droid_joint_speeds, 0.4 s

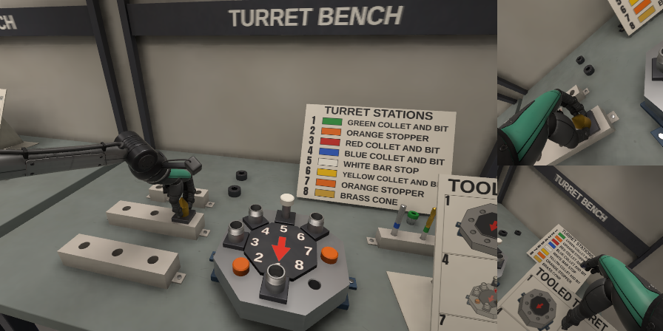R joints 108 107 -64 127 -96 59 -155, 459 -405 306, 42 0 -91, 91 -1 42, 96, tips 15 -12 123, 21 106 124, 4 106 125, -13 107 122, -28 104 102. L joints 117 34 -116 76 88 -44 33, 687 149 73, 0 0 -100, -97 25 0, 20, tips 16 -28 124, 24 -63 125, 6 -63 126, -10 -40 64, -21 -40 57. Torso joints 185. Base. Head -1 15. Camera 185 -2 441, 89 -2 -45, -2 -100 0

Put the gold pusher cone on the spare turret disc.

[0.00, 0.01, 0.00, 0.01, 0.01, 0.00, 0.00, 0.00, 0.000, 0.000, 0.000, 0.000, 0.000, 0.000, 0.000, 0.000, 0.000, 0.000, 0.000, 0.000, 0.000, 0.000, 0.000, 0.09, 0.03, 0.08, 0.02, 0.06, -0.13, -0.06, 0.94, 0.000, 0.000, 0.000, 0.000, 0.000, 0.000, 0.001, 0.003, 0.000, 0.000, 0.000, -0.010, 0.002, -0.003, -0.003, 0.000, 0.000, 0.000, 0.000, 0.00, 0.00]
